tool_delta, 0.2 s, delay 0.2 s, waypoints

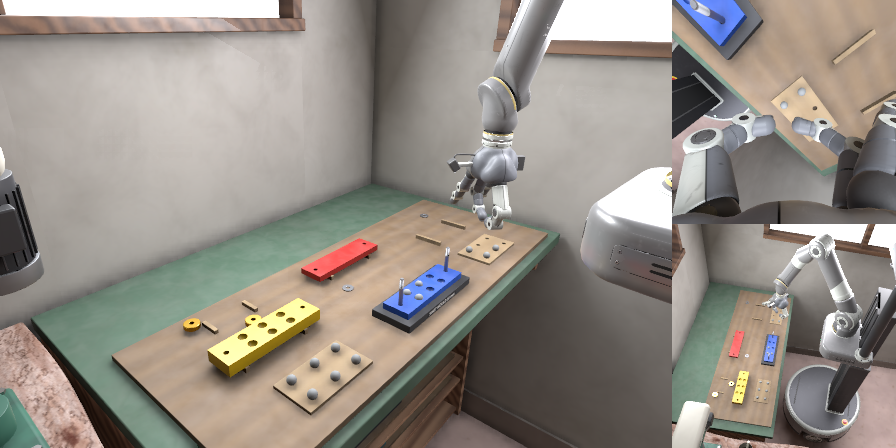R 335 407 938, 0 100 0, -10 0 100, 19, tips 0 -23 158, 30 124 158, 0 20 160, -30 124 157. Base. Camera 516, 0 40 92, 100 0 0

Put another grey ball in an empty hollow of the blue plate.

R450536544500500500499t500500500i500502498m500500499 B500500500
